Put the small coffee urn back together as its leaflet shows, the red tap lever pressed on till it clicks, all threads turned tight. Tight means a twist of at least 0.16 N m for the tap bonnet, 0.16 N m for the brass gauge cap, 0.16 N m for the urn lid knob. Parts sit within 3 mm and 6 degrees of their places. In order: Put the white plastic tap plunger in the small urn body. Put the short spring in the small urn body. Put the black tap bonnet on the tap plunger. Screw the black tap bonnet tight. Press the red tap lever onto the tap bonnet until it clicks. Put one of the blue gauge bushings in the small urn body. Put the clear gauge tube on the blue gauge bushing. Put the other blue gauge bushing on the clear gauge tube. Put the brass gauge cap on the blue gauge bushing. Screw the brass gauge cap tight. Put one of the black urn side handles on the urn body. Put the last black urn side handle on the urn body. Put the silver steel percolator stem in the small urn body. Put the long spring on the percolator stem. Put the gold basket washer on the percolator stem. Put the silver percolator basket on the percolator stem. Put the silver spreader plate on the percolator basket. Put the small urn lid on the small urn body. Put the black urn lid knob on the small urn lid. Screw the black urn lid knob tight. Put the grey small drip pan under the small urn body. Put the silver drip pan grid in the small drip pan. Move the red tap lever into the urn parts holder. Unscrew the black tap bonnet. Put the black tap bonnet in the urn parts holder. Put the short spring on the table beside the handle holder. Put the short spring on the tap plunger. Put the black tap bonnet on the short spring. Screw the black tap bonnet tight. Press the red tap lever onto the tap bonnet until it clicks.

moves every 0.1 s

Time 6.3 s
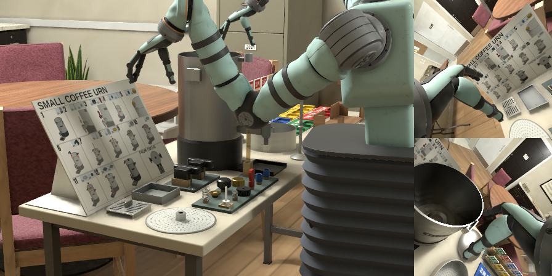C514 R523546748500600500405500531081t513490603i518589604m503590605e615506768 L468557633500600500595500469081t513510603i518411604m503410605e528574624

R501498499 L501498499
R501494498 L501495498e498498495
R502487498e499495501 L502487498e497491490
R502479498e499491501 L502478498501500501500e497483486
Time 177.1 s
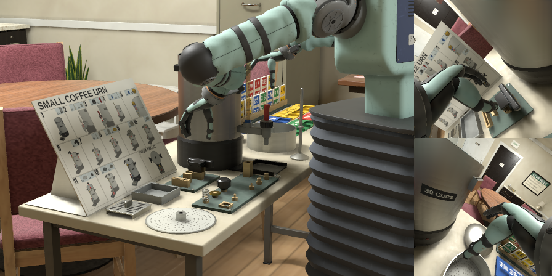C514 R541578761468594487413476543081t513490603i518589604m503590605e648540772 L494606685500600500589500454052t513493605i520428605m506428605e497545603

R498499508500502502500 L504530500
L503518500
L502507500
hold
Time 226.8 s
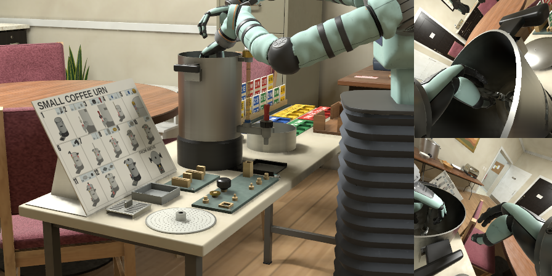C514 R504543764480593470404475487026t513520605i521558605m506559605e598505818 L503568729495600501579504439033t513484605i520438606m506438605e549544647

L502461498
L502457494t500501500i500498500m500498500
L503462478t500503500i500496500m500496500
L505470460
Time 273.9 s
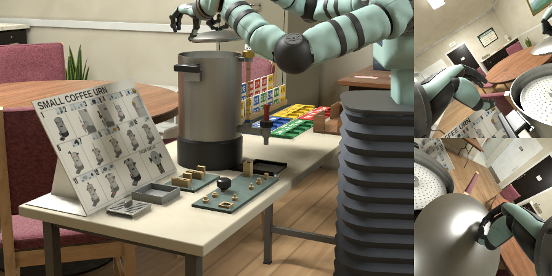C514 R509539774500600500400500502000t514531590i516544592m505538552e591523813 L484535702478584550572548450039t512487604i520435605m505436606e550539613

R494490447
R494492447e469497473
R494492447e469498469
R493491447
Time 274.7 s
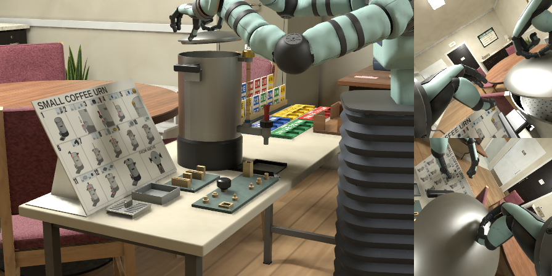C514 R503538730500600500400500502000t514531590i516544592m505538552e567518788 L484535702478584550572548450039t512487604i520435605m505436606e550539613

R500518493
R502512501
hold
hold
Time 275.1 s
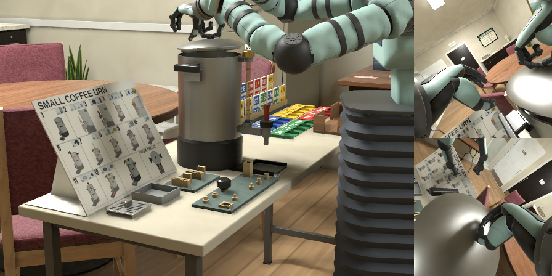C514 R503542730500600500400500502000t514531590i516544592m505538552e567522787 L484535702478584550572548450039t512487604i520435605m505436606e550539613

hold
R501498499
hold
hold
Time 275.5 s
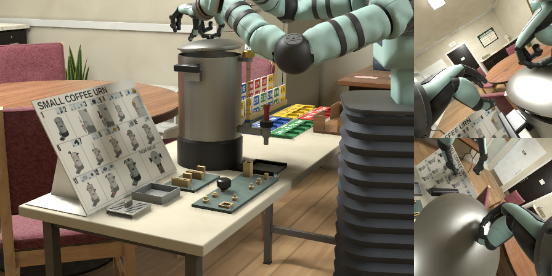C514 R502542730500600500400500502000t514531590i516544592m505538552e567522787 L484535702478584550572548450039t512487604i520435605m505436606e550539613

R502499501
hold
hold
hold
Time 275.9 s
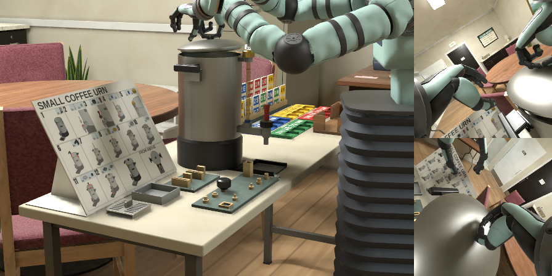C514 R503543730500600500400500502000t514531590i516544592m505538552e567522787 L484535702478584550572548450039t512487604i520435605m505436606e550539613

R501501499502500503500
R501505499504500506500
R502508499503500504500t503510495
R502509499
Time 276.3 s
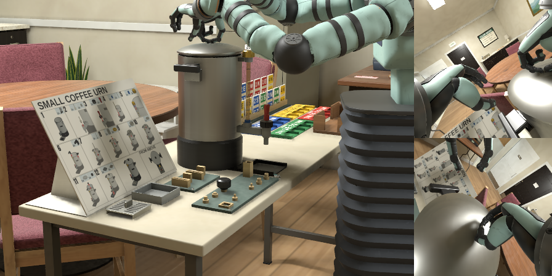C514 R502546730495600504400495502000t515531590i516544592m505538552e568524788 L484535702478584550572548450039t512487604i520435605m505436606e550539613

R501506500
hold
hold
hold
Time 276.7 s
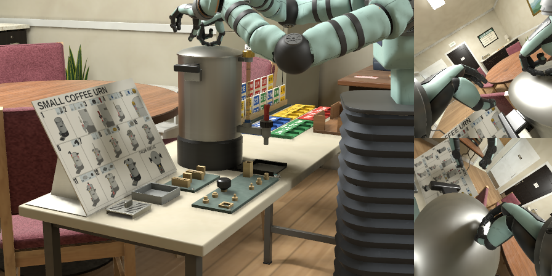C514 R502548730495600504400495502000t515531591i516544591m505538552e568526788 L484535702478584550572548450039t512487604i520435605m505436606e550539613

hold
hold
R502497500
R503496500
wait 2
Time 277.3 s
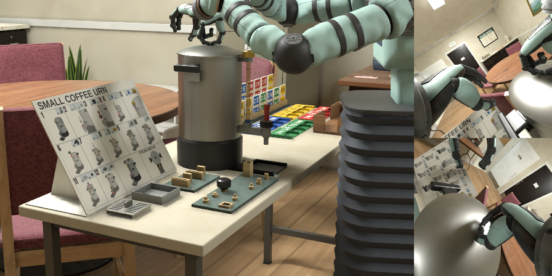C514 R502547730495600504400495502000t515531591i516544591m505538552e568525788 L484535702478584550572548450039t512487604i520435605m505436606e550539613

hold
R501499500t501505497i500495496
Rt500499500i500499500
Ri500501500
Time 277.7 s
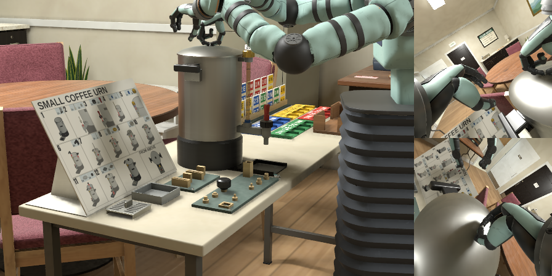C514 R502548730495600504400495502000t515530591i516544591m505538552e568525788 L484535702478584550572548450039t512487604i520435605m505436606e550539613

Rt500498500i500502500
Rt500498500i500503500
R502498500t500497500i500503500
Rt499493500i499509500m500499504
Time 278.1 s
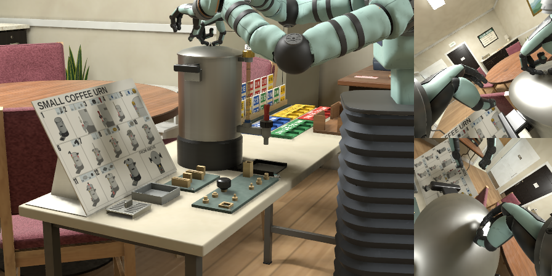C514 R503547730495600504400495502003t515527591i516548592m505538552e568525788 L484535702478584550572548450039t512487604i520435605m505436606e550539613

Rt500495500m500498506
Rm500499507
Rm500500505
R501494500m500501504
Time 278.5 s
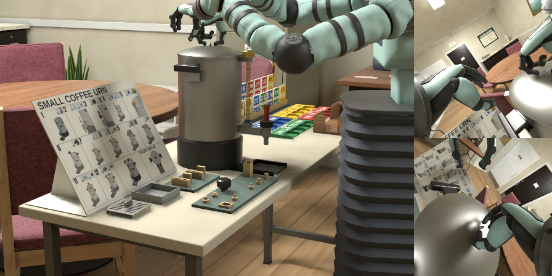C514 R502547730495600504400495502010t515523591i515555592m505536560e568525788 L484535702478584550572548450039t512487604i520435605m505436606e550539613

R501486500m500500503
R502481500
R502480500
R501485500
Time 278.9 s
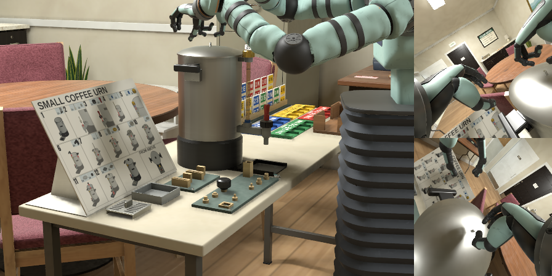C514 R503540730495600504400495502010t515523591i515555592m505536562e567521787 L484535702478584550572548450039t512487604i520435605m505436606e550539613

hold
hold
hold
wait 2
B501505491
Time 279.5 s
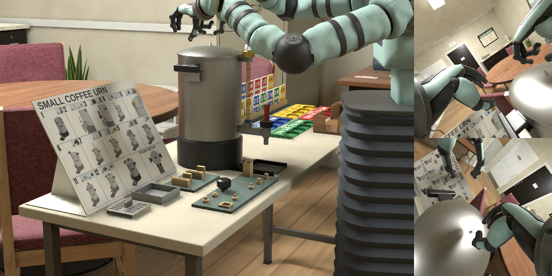C514 R502539730495600504400495502010t515523591i515555592m505536562e567520787 L484535702478584550572548450039t512487604i520435605m505436606e550539613

B503515475
B505525459
R500498494501500500500 B507532447
B509536439
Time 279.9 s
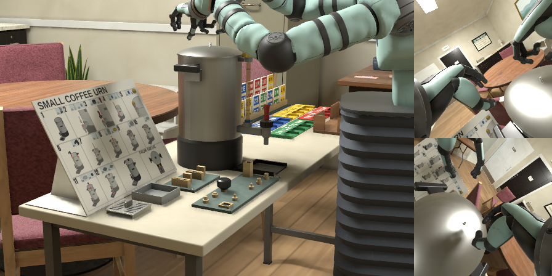C514 R505539736495600505401494514010t515523591i515555592m505536562e575520785 L483535711484584552566548442039t512487604i520435605m505436606e538539614

R500499497 B510538436
B509537439
B507532446
B506524458
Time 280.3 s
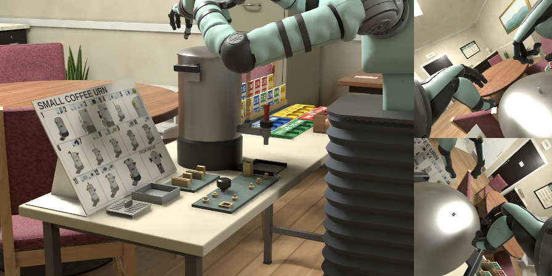C514 R507540744496600506405495532010t515523591i515555592m505536562e587520780 L482535723495584555554548431039t512487604i520435605m505436606e519539619

B504515474
hold
hold
hold
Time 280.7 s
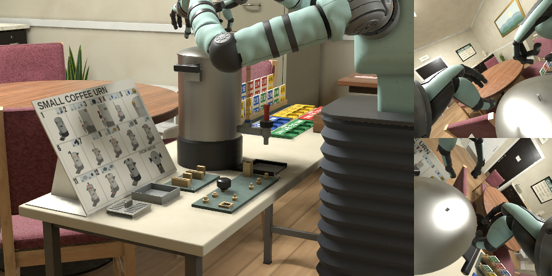C514 R509539747497600506407495536010t515523591i515555592m505536562e590520779 L483535727497584555551548429039t512487604i520435605m505436606e514539621

hold
hold
R500500499497495505500t500501500i500499500 L503503485497498499500i500499500m501499499
R502501501492490511500t500505500i500495500 L509507472493496499500t501505500i500494500m501494499
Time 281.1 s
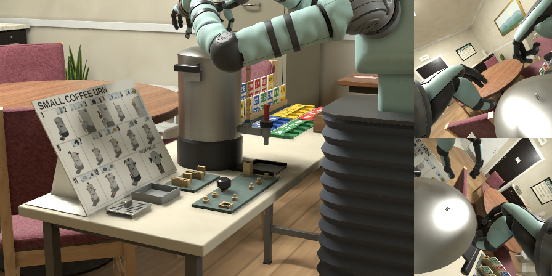C514 R509540747493600504406492533010t515523591i515555592m505536562e591522780 L483536724497585553552547429039t512487604i520435605m505435606e514539619

R504501502489487515500 L514510462490494498500
R505502503487485518500i501495500 L516513454488493497500m500495500
R504503504486484519500t500502500i501495500 L516514451488492497500
R503504504487484519500i501495500 L515516451487492497500t500501500
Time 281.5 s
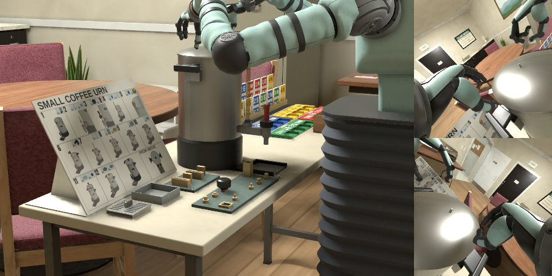C514 R510541747470594481405473515002t515528591i516549592m505536562e604536785 L489542705494592539561534428049t513491604i520430605m506430605e515538603

R502507503487485519500t500502500i500495500 L514520452487493497500
R501509503488486517500t499503500i500495500 L514524454488493497500
R501513502492491512500t499504500 L515529458489494497500
R501516501496496506500t500504499 L515534461490495497500
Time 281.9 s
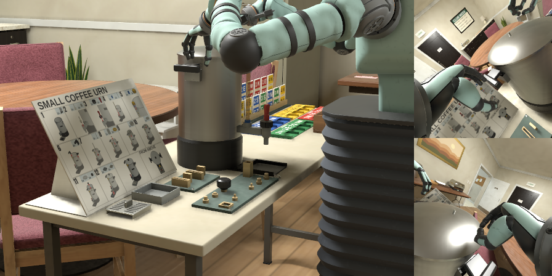C514 R509545748455580461412453503000t514531591i516544592m506536562e615549785 L495553684495597522570519431050t513492604i520430605m506429605e519535587

R501510500t500505499i500498499 L514538465491495498500
Rt500505499 L513542468492495498500
R501500499t500504500 L513545473494497498500
Rt501501499i501497498m500500499 L512547478496498498500
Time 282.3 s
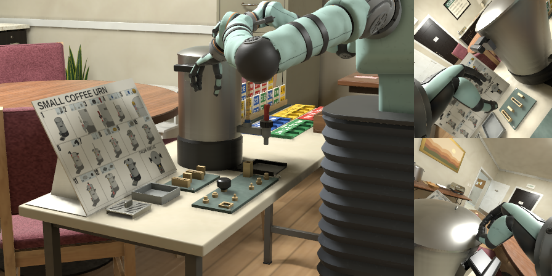C514 R509548748454579459413451503000t514534591i516543592m506536562e616551784 L501572670496599511574510434050t513492604i520430605m506429605e527539576

Rt501501498m500500498 L512548480496497498500
Rt501501498m500500497 L512548481496498499500
L512548481496498499500
R501498500m500500498 L512549481497498499500
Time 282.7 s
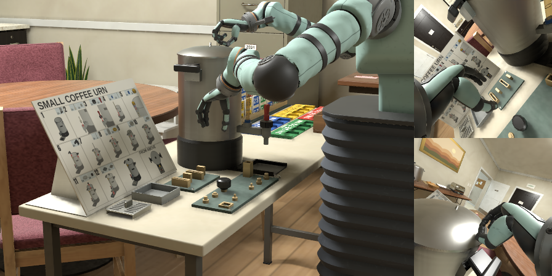C514 R509548748455579459413451503000t515533590i517542591m506536560e616551784 L506594661499600505577504436050t513492604i520430605m506429605e536548570

Rm500500498 L511549482497498499500
L511547482497498499500
L509537486497498500500
L507527490
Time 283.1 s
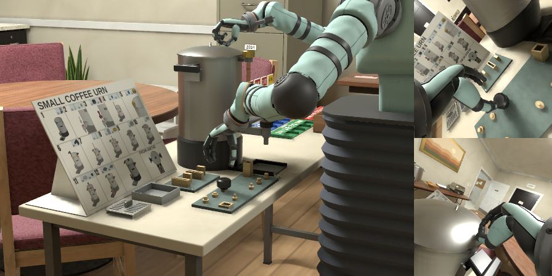C514 R509548748455579459413451503000t515533590i517542591m506536558e616551784 L510615654500600501579501438050t513492604i520430605m506429605e545556568

L504514494499499500500
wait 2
L501498500
hold
Ri500498499
Rt500501499 L501498501
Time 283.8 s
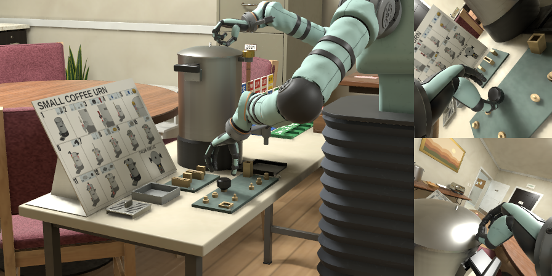C514 R509548748455579459413451503000t515533590i517542591m506536558e616551784 L511619652500600500579500439050t513492604i520430605m506429605e547557567

hold
hold
hold
L502507500
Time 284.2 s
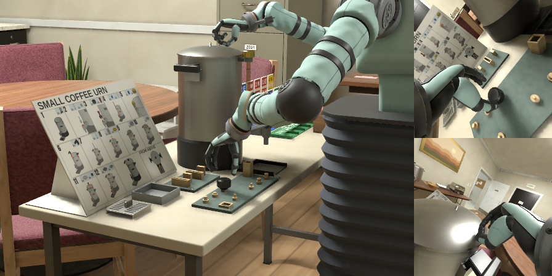C514 R509548748455579459413451503000t514533590i516542591m506536558e616551784 L511619653500600500579500439050t513492604i520430605m506429605e547558568

L503514499
L502515498
L501514499
L501508500
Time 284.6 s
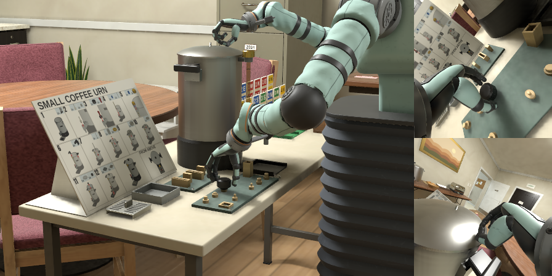C514 R509548748455579459413451503000t514533590i516542591m506536558e616551784 L511626652500600500579500439050t513492604i520430605m506429605e549561569

L501501500
hold
Lt500496500i500503500m500503500
Lt500494500i500505500m500505500
Lm500505500
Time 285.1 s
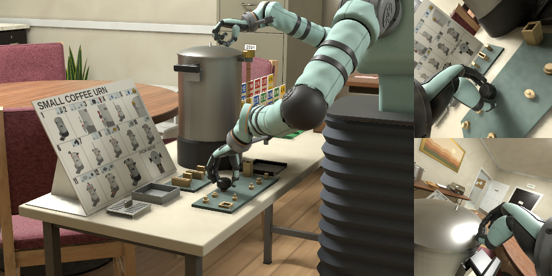C514 R509548748455579459413451503000t514533590i516542591m506536558e616551784 L511626652500600500579500439043t513488604i520433605m506433605e549561569

Lt500495500i500505500m500505500
Lt500496500i500505500m500505500
Lt500496500i500505500m500505500
Lt500497500i500505500m500505500
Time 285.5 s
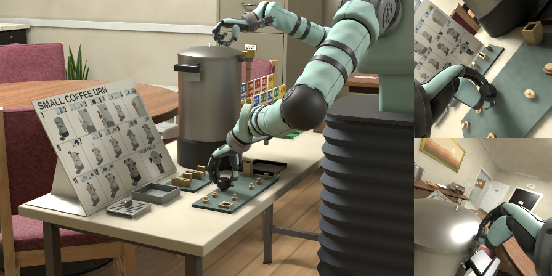C514 R509548748455579459413451503000t514533590i516542591m506536558e616551784 L511626652500600500579500439033t513484604i520438605m505438605e549561569

Lt500496500i500505500m500505500
Lt500499500i500501500m500501500
Lt500493499i500503499m500502499
Lt501487497i499505498m500505498
Lt501483496i499508498m500507497
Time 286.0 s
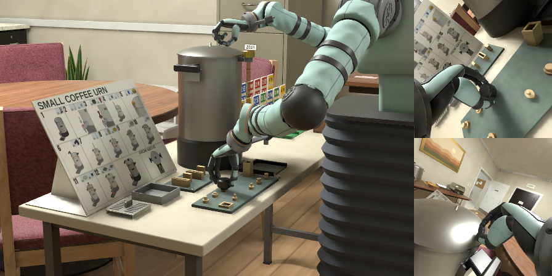C514 R509548748455579459413451503000t514533590i516542591m506536558e616551784 L511626652500600500579500439031t513483604i520440605m505440605e549561569

hold
Li499509499m500508498
Lt501487498i499507499m500506499
Lt501489498i499506499m500505499
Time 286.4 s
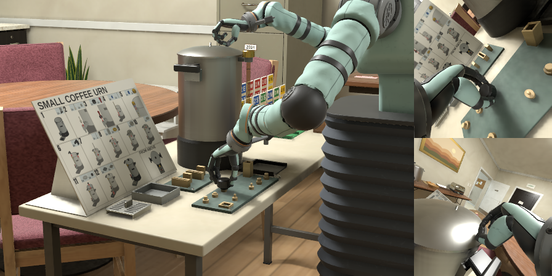C514 R509548748455579459413451503000t514533590i516542591m506536558e616551784 L511626652500600500579500439029t513482604i520440606m506440605e549561569

hold
hold
R501500500
R501501500
R501501500
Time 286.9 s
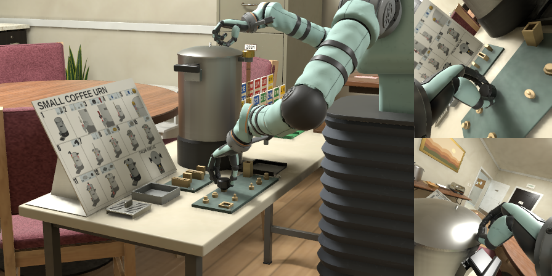C514 R509548748455579459413451503000t514533590i516542591m506536558e616551784 L511626652500600500579500439030t513482604i520440606m506440605e549561569

R501501499
R501501499
R501501500
R501501500
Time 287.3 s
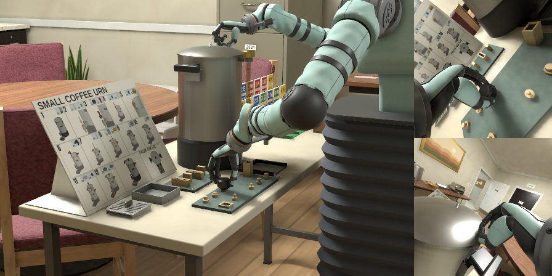C514 R509549748455579459413451503000t514533590i516542591m506536558e616552784 L511626652500600500579500439030t513482604i520440606m506440605e549561569

hold
R502500499
R502501499
R501501500
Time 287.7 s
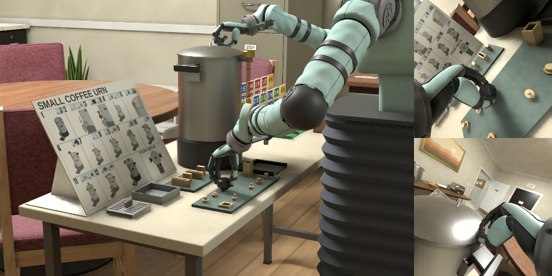C514 R510550748454579459413451503000t514534589i516542591m506536558e616552784 L511626652500600500579500439030t513482604i520440606m506440605e549561569

hold
hold
L500485501
Ri500499499 L500470502
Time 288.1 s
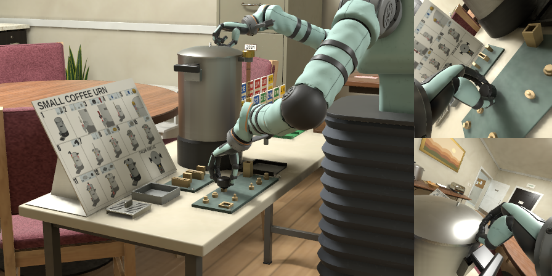C514 R510550748455579459413451503000t515534589i516542591m506536558e616552784 L511624653500600500579500439030t513482604i520440606m506440605e548560569

L500459508500496500500
R500501499 L501452515500493500500t501487497i499507498m500506498
L500449518500492500500t501485497i499508498m499507498
L500449519499491500500t501484496e478498521
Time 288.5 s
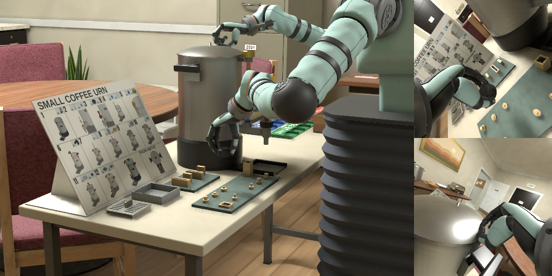C514 R510550748455579459413451503000t515534589i516543591m506536558e616552784 L511604658500600501584501446029t513482604i520441605m505440605e543558571

L500449520499491500500i499508498
L500449520500491500500m500507498
L500448520500491499500
L500448521500491499500
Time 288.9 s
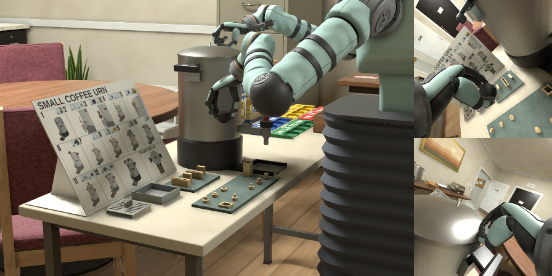C514 R509550748455579459413451503000t515534589i516543591m506536558e616552783 L511582667500600500591500458029t513482604i520441605m505440605e532557584

L499449522500491500500e464476541
L499450524499490500500
L499452528499490500500e462444543
L497455533500489500500e466426540
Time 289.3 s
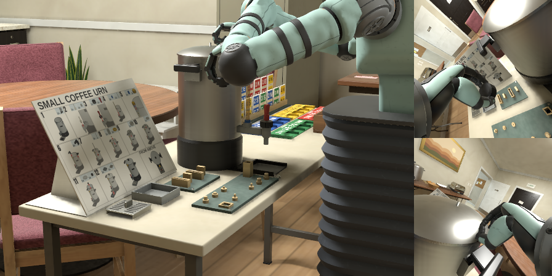C514 R509550748455579459413451503000t515534589i516543591m506536558e616552784 L511561678500600500596500472029t513482604i520440605m505440605e516540602

L496459536500487500500e476422543
Rt500500501 L496463539500486500500e488427548
L494467544501486500500e498439551
L493472547501485500500e506450553
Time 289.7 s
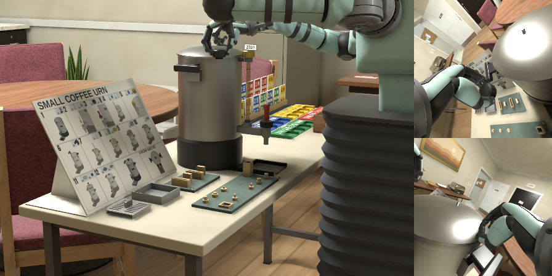C514 R509550748455579459413451503000t515534589i516543591m506536558e616552784 L508545695500600499600500493029t513482604i520440605m505440605e509508623

Rt500499500i501499499 L493477549501485500500e512463555
L492480550501486500500e518470556
L492482550502486501500
L493485547502486501500
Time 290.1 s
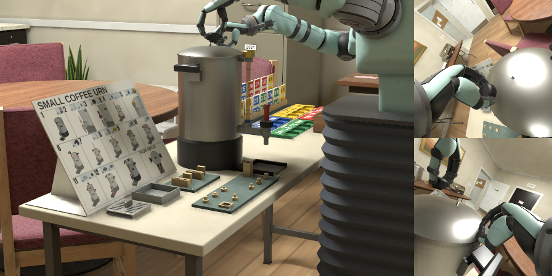C514 R509550748455579459413451503000t515534589i517543591m506536558e616552784 L504537718500600499599500517029t513482604i520440605m505440605e517493648

L495496535501490501500
L497506521501494501500
L499506509
R500500497t500500501
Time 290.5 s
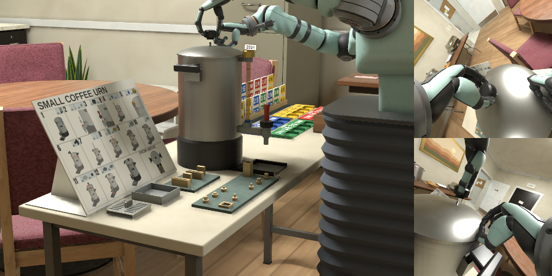C514 R510551749455579459413451503000t515533588i517543591m506536558e616553784 L503537729500600499596500528029t513482604i520440605m505440605e524494661

Rt500502500i500497499 Lt500487497i499507498m501506498
Lt500489498i499506499m501505499
Ri500496498m500500498
Rt500500501i500499500
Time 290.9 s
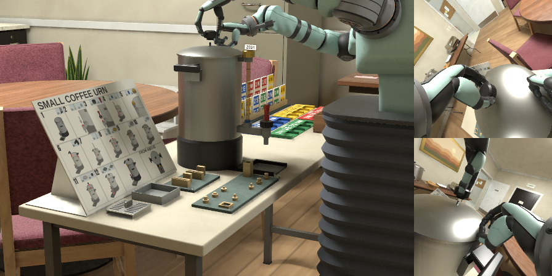C514 R510551748455579459413451503000t515534589i517543591m506536557e616553784 L503537729500600500596500528030t513482604i520440605m506440605e524494660

R500501498m500501499 L500499498
L500500498
hold
Rm500500501
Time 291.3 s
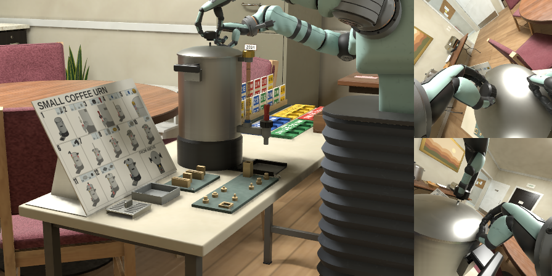C514 R510551748455579459413451503000t515534589i517543591m506537556e616553784 L503537729500600500596500528030t513482604i520440605m506440605e524495660

Rt501503499i501495497 L500498498
Rt502508496i502491494m500500499
Rt502509495i502489493m500500498 L501500498
L501504498
